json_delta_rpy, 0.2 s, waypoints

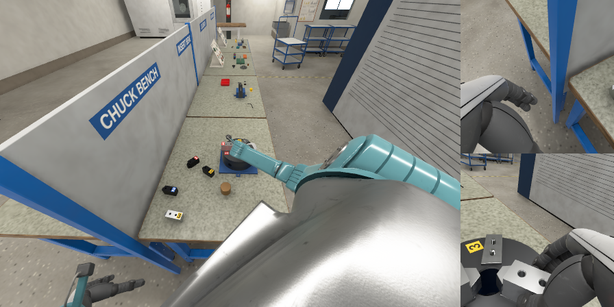R 435 -532 122, 46 -14 -88, -30 -95 -1, 26, tips 16 26 124, 22 66 125, 5 67 124. L 285 120 229, -3 -55 -83, -68 -60 42, 96, tips 15 12 123, 21 -106 124, 4 -106 125. Base. Head -45 47. Camera 68 -53 744, 49 -49 -72, -70 -71 0

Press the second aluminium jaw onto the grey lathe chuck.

{"right": {"position": {"x": 0.5, "y": 0.9, "z": -13.1}, "rotation": {"roll": 0.8, "pitch": 0.9, "yaw": 0.0}, "grip": 0.11, "thumb": {"thumb_x": 2.5, "thumb_y": 32.0, "thumb_z": -12.0}, "index": {"index_x": -1.7, "index_y": -22.4, "index_z": -8.1}, "middle": {"middle_x": -0.4, "middle_y": -10.5, "middle_z": -3.3}}, "left": {"position": {"x": 2.4, "y": -2.1, "z": -0.2}, "rotation": {"roll": 0.1, "pitch": 0.1, "yaw": 0.0}}, "base": {"forward": 0.1, "left": 0.2, "turn_left": 0.0}, "head": {"pan": 0.1, "tilt": 0.0}}
